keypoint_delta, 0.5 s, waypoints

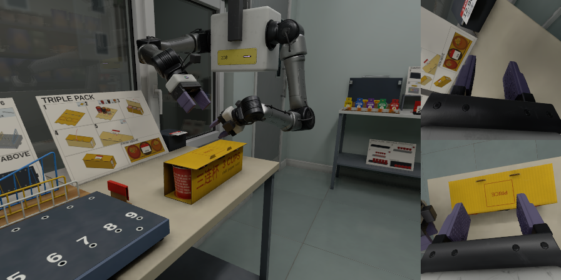R -40 83 789, 58 73 -36, -53 0 -85, 72. L 29 202 996, -69 53 50, 63 78 4, 44. Base. Camera 321, 0 24 97, 100 0 0

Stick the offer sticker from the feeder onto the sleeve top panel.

R500500500 L369518606493513467512508512 B500500500
